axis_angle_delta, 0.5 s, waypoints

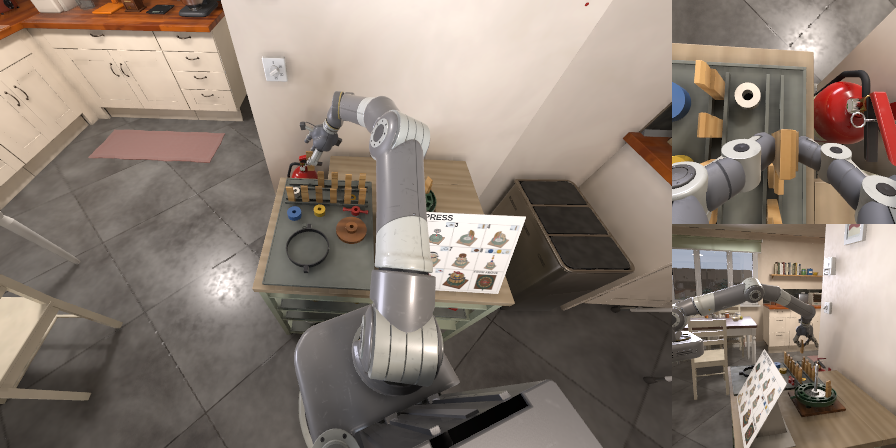R 840 -60 189, 26 40 -88, 90 -42 8, 10, tips 0 -17 175, 30 95 176, 0 16 178, -30 99 174. Base. Camera 9 133 907, 55 -20 -81, -34 -94 0

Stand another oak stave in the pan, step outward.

position: -6.1 -13.1 2.9; rotation: 0.02 0.03 -1.00 9.0; gripper: 0.0; thumb: 0.0 1.8 -0.8; index: 0.0 0.0 0.0; middle: 0.0 -2.8 -1.3; ring: 0.0 -0.5 0.2
base: 0.0 0.0 0.0
